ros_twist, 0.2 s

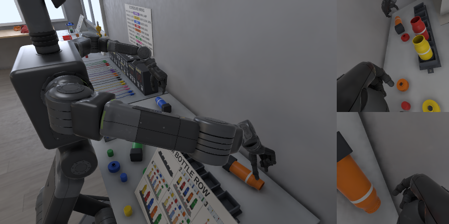R 596 -394 96, -8 -54 -84, 96 19 -21, 44, tips 15 7 124, 15 87 125, 6 44 74, -10 40 66, -22 40 59. L 450 240 220, -3 -1 -100, -45 89 1, 34, tips 15 -13 124, 15 -80 126, 6 -43 74, -10 -41 66, -21 -39 60. Base. Camera 33 -664 732, 39 73 -56, 88 -48 -1

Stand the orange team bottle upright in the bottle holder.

right_twist: {linear: {x: 0.000, y: -0.004, z: -0.009}, angular: {x: 0.02, y: 0.02, z: 0.02}}
right_gripper: {position: 0.044}
right_thumb: {thumb_x: 0.000, thumb_y: 0.000, thumb_z: 0.000}
right_index: {index_x: 0.000, index_y: 0.000, index_z: 0.000}
right_middle: {middle_x: 0.000, middle_y: 0.000, middle_z: 0.000}
right_ring: {ring_x: 0.000, ring_y: 0.000, ring_z: 0.000}
right_little: {little_x: 0.000, little_y: 0.000, little_z: 0.000}
left_twist: {linear: {x: 0.000, y: 0.000, z: 0.000}, angular: {x: 0.00, y: 0.00, z: 0.00}}
left_gripper: {position: 0.034}
left_thumb: {thumb_x: 0.000, thumb_y: 0.000, thumb_z: 0.000}
left_index: {index_x: 0.000, index_y: 0.000, index_z: 0.000}
left_middle: {middle_x: 0.000, middle_y: 0.000, middle_z: 0.000}
left_ring: {ring_x: 0.000, ring_y: 0.000, ring_z: 0.000}
left_little: {little_x: 0.000, little_y: 0.000, little_z: 0.000}
cmd_vel: {linear: {x: 0.000, y: 0.000}, angular: {z: 0.00}}
